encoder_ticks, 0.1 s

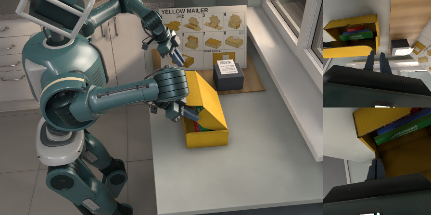R joints 110 20 -131 128 -142 82 140, 458 -117 145, 77 -14 -62, 25 97 8, 2. L joints 92 45 -82 124 -111 83 51, 459 119 238, 48 -13 -87, 44 89 11, 16. Torso joints 436. Base. Camera 180 -1105 1056, 12 76 -64, 98 -19 -5
3304,2272,554,3510,437,2984,3638,2,3091,2562,1113,3454,791,2994,2625,16,436,0,0,2048

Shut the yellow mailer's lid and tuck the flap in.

3303,2272,554,3508,439,2982,3637,3,3143,2488,1133,3342,922,3025,2353,32,436,0,0,2048
